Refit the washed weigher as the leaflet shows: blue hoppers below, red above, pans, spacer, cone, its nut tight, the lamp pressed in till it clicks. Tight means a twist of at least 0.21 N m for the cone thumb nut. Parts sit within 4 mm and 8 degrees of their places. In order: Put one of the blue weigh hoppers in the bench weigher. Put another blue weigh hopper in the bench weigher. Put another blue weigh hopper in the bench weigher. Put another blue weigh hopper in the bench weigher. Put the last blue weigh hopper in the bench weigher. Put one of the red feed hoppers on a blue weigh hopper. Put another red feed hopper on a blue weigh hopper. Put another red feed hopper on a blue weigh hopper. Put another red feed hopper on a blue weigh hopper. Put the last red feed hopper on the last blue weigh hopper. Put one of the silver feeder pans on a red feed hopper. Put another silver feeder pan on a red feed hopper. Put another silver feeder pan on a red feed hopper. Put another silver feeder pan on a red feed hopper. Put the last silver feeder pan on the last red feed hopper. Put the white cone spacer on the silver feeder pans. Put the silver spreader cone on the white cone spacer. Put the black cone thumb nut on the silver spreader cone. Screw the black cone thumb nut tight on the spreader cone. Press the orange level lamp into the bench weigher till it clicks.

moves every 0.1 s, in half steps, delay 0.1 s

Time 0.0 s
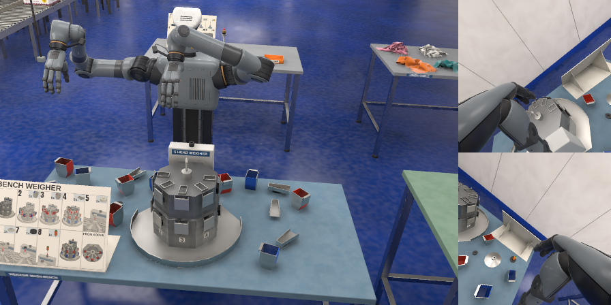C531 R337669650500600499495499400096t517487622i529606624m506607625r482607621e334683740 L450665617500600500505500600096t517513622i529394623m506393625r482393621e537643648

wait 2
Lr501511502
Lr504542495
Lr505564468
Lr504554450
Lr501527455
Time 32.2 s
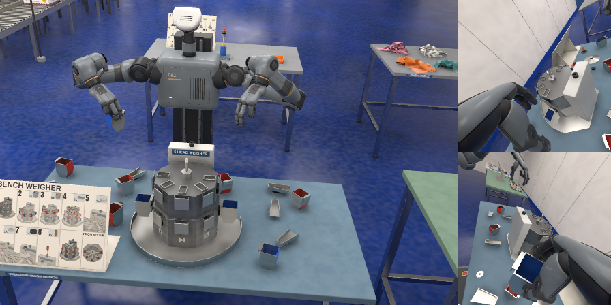C531 R389697644514598513570500428047t517514624i526577625m506577625r486543556e334691727 L525682615500600500554500584069t517496624i527411625m506411625r487460567e582691689

hold
B499500503
B495500513
B489500528
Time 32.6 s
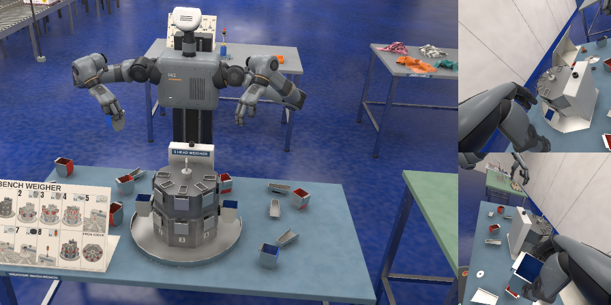C531 R389697644514598514570500428047t517514624i526577625m506577625r486543556e334691727 L525682615500600500554500584069t517496624i527411625m506411625r487460567e582691689

L504498504 B483499545
R504496504 L507498508 B478499557
B474498565
R502498502 B472498570
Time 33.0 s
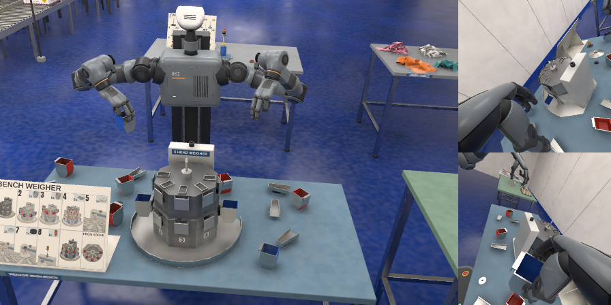C531 R403697642512598516579500439047t517514624i526577625m506577625r486543556e336691718 L542683633500600500542500591069t517496624i527411625m506411625r487460567e587691711

B471498573
B470498572
B472498570
B475498562
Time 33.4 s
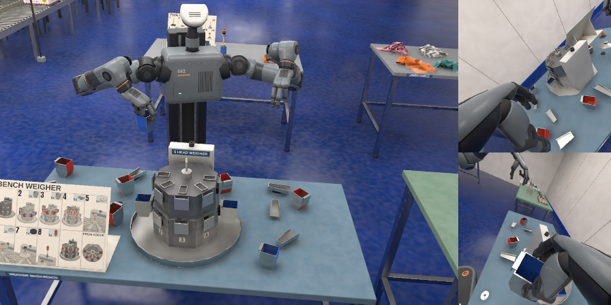C531 R424697645508598518591500458047t517514624i526577625m506577625r486543556e342691704 L562682666500600500521500598069t517496624i527411625m506411625r487460567e589691751

B479499552
B483499539
R497500497 B489499527
L498500495 B495500513
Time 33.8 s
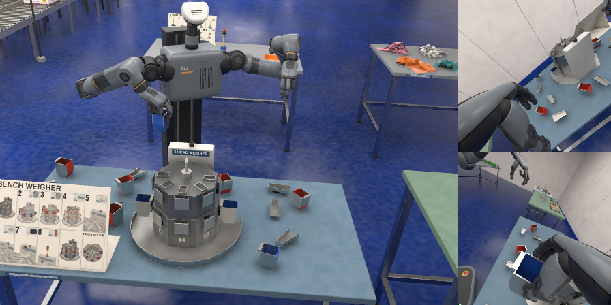C531 R438697649506598519596500471047t517514624i526577625m506577625r486543556e349691695 L571682690500600500507500600069t517496624i527411625m506411625r487460567e585691781

R499500497 B500500508
B503500516
B505500533
B507500549
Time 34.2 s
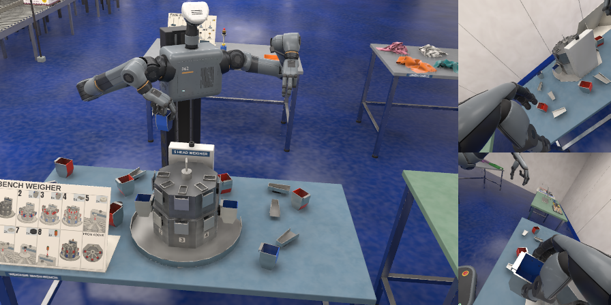C531 R442697648505598519597500475047t517514624i526577625m506577625r486543556e351691691 L573682694500600500503500600069t517496624i527411625m506411625r487460567e584691786

L504500504 B509500561
R505498503 L504502505 B510500568
B511501573
B512501576
